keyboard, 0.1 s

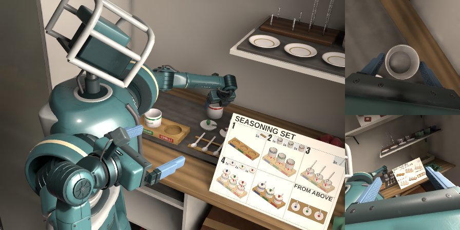R -11 519 679, 68 15 72, 71 11 -69, 110. L 240 1022 1657, -14 84 53, 96 -1 27, 87. Base. Camera 1089, 2 55 84, 100 -4 0

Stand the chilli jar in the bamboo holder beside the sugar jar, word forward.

L> a1 f3 w1
